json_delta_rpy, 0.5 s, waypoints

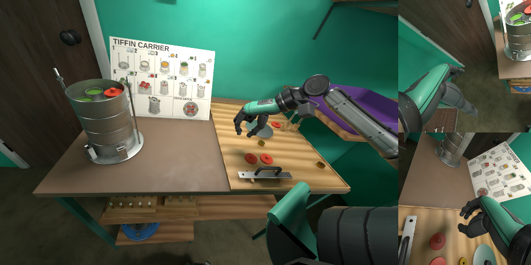R 373 -425 100, 1 0 -100, 86 51 1, 18, tips 15 31 124, 24 63 125, 7 63 125, -10 40 66, -22 39 60. L 458 243 247, 0 0 -100, -100 0 0, 96, tips 15 12 123, 21 -106 124, 4 -106 125, -13 -107 122, -28 -104 102. Base. Head -35 29. Camera 184 -52 395, 57 -50 -65, -56 -82 14

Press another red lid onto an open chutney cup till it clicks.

{"right": {"position": {"x": -62.6, "y": -14.7, "z": -38.4}, "rotation": {"roll": 0.3, "pitch": 0.7, "yaw": 0.4}, "thumb": {"thumb_x": 0.2, "thumb_y": 0.6, "thumb_z": 0.0}, "index": {"index_x": 0.0, "index_y": 0.1, "index_z": 0.0}, "middle": {"middle_x": 0.0, "middle_y": -0.1, "middle_z": 0.0}, "ring": {"ring_x": -0.1, "ring_y": -0.2, "ring_z": -0.7}, "little": {"little_x": 0.4, "little_y": 0.5, "little_z": -0.4}}, "left": {"position": {"x": 0.2, "y": 0.6, "z": 0.2}, "rotation": {"roll": 0.1, "pitch": -0.1, "yaw": 0.0}}, "head": {"pan": 0.1, "tilt": 0.0}}
